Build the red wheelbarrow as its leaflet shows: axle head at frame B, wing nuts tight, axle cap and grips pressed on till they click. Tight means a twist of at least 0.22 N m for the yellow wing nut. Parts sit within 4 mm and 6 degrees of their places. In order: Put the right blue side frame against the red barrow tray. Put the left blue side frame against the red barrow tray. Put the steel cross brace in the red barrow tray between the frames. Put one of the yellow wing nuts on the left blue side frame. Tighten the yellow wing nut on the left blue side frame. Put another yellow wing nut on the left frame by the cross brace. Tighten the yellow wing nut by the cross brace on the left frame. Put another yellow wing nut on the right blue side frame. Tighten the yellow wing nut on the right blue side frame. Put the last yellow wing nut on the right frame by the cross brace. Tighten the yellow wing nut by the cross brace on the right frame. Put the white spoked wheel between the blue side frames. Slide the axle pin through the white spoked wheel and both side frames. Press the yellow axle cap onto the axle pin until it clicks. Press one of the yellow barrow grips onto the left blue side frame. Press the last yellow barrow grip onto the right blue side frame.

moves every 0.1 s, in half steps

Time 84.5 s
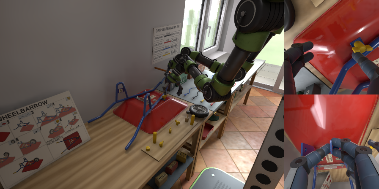C528 R547636559476593471576499435000t500493644i512507646m488507646e644600515 L550646527500600501401500485073t500548645i512457647m488457647e589599446

L512500450t500493500
L495500447t500495500
L474500455
L462502467
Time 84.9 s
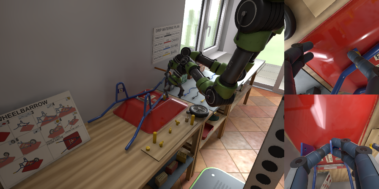C528 R547636559476593471576500435000t500493644i512507646m488507646e644600515 L550646520500600500401500486065t500539645i512457647m488457647e590601440

L456502486t500502501
L456500501t500504501
L464500513t500505501
L472498520t500506500
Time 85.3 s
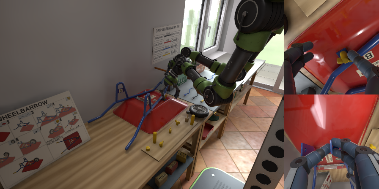C528 R547636559476593471576500435000t500493644i512507646m488507646e644600516 L543647520500600500401500485066t500540646i512457647m488457647e588600441

L482498522t500506500
L488498521t500506499
L494498516
hold
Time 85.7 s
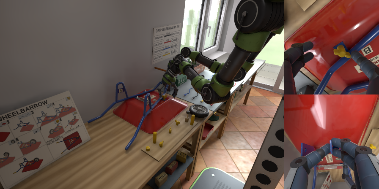C528 R547636559476593471576500435000t500493644i512507646m488507646e644600516 L541647523500600500401500485072t500547645i512457647m488457647e587599444

hold
Lt500498500
Lt500497500
L502498499
L504498498t500499500i500504500m500504500
L505496491500492500500i500505500m500505500
L505496487500482500500m500505500
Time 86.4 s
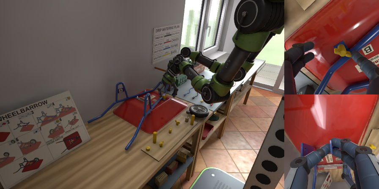C528 R547636559476593471576500435000t500493644i512507646m488507646e644600515 L541647524500600500401500485070t500547645i512460647m488460647e587599445

L501496488500468500500i500505500m500505500
L495498494500458500500i500505500m500505500
L487498500500450500500i500505500m500505500
L483498501500446500500i500505500m500505500
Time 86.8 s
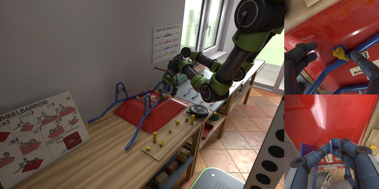C528 R547636559476593471576500435000t500493644i512507646m488507646e644600515 L541646523500600500406501466064t500546645i512465647m488465647e586598447

L483498501500444500500i500505500m500505500
L485498501498446501500i500505500m500505500
L484498499498450501500i500505500m500505500
L486498498498456501500i500505500m500505500
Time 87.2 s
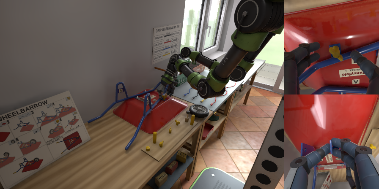C528 R547636559476593471576500435000t500493644i512507646m488507646e644600515 L538646523500600500420500440058t500546645i512471647m488471647e583596452

L488498497500464500500i500506500m500505500
L491498495500474500500i500506500m500505500
L496498495500484500500i500506500m500505500
L496498495i500506500m500505500
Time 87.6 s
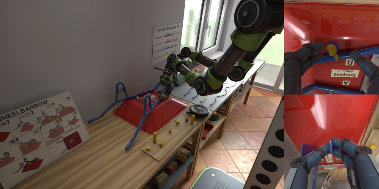C528 R547636559476593471576500435000t500493644i512507646m488507646e644600515 L536646523500600500431500428052t500546645i512477647m488476647e581594455

Li500506500m500505500
L497500495i500506500m500505500
Li500501500m500505500
Lm500505500
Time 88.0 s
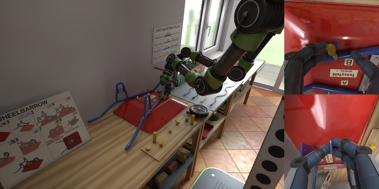C528 R547636559476593471576500435000t500493644i512507646m488507646e644600515 L536646523500600500432500427048t500546645i512480648m488482647e580594455

Lm500505500
Lm500505500
Lm500505500
Li500502499m500505500
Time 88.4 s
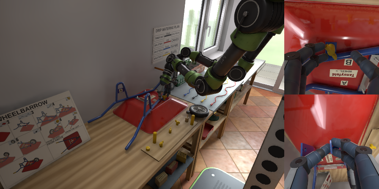C528 R547636559476593471576500435000t500493644i512507646m488507646e644600515 L536646522500600500432500427046t500546645i512479647m488487647e580594455

Lm500505500
Lm500505500
Lm500505500
Lt500495500i500504498m500503498
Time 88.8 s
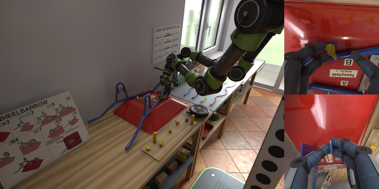C528 R547636559476593471576500435000t500493644i512507646m488507646e644600515 L536646522500600500432500427044t500546645i512479647m488491647e580594455

Lt500484499i500512496m500510495
Lt500472495i500521492m500518490
Lt500467491i500526489m500523487
L499498494500508500500m500519489
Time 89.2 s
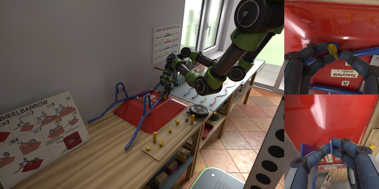C528 R547636559476593471576499435000t500493644i512507646m488507646e644600515 L536647523500600500432500427010t500521641i512485645m488503641e580594455

L497498493500524500500t500481493i500530488m500520491
L497496493500538500500i500529488m500520491
L497496493500548500500
L498498492498552501500t500484493i500524488m500521487
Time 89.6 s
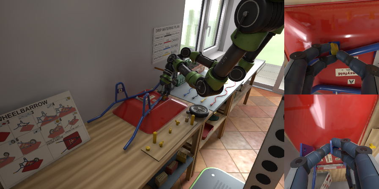C528 R547636559476593471576499435000t500493644i512507646m488507646e644600515 L536646523501600501421501438003t500518641i512492646m488504643e582595453

L497500493498554501500t500483492i500523488
L497500493499554503500
L497500493501556502500
L495500494501556502500m500521486
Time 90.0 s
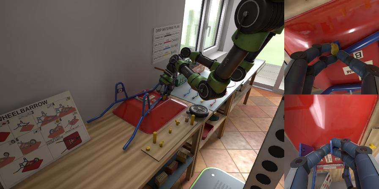C528 R547636559476593471576500435000t500493644i512507646m488506646e644600515 L536646523500600500407500463003t500518641i512492646m488505643e584597449

L496500495500556500500
L496500495498554501500
L496500495498554501500
L496500497501554502500
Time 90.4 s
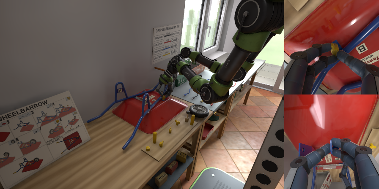C528 R547636559476593471576500435000t500493645i512507646m488506646e644600515 L536646523501600500400501491003t500518641i512492646m488505643e585599444

L496500497501556502500
L496500497501556502500
L495500498501556502500
L496500500501556502500
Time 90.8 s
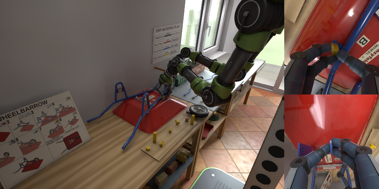C528 R547636559476593471576500435000t500493645i512507646m488506645e644600515 L536646522500600500402500520003t500518641i512492646m488505643e586601440

L496498500501556502500
L498498501501556502500
L498500501500556500500
L498500501500556500500
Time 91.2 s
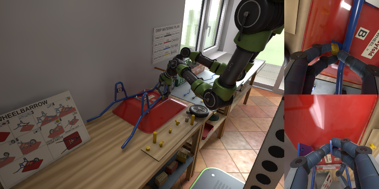C528 R547636559476593471576500435000t500493645i512507646m488506645e644600516 L536646522500600500412500547003t500519641i512492646m488506643e587602436

L498498501501556502500
L499498503501556502500
L499498503501556502500
Rt500527483m500476485 L499498503501548502500
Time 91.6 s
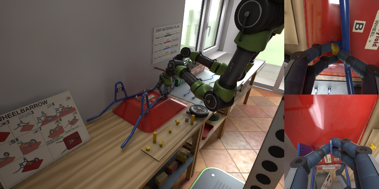C528 R547636559476593472576500435000t500493645i512507646m488506645e644600516 L536646522500600499429501570003t500519641i512492646m488506643e587602434

hold
hold
hold
R502498499 L502498499500500500500
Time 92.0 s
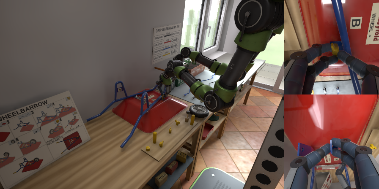C528 R547636559476593472576500435000t500493645i512507646m488506645e644600516 L536646522500600499438500578003t500519641i512492646m488507643e587602433

hold
hold
Lt500481492i500522489
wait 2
Lt500488496i500513494m500512492
Lt500498499i500502499m500502499
Lt500501500i500499500m500499500
